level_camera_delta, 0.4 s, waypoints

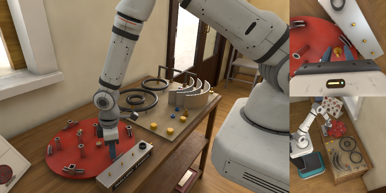R -120 491 513, 0 100 -1, 24 -1 -97, 40. Base. Camera 535, 0 46 89, 100 0 0

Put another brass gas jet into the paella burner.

R502456503500499500500 B500500500
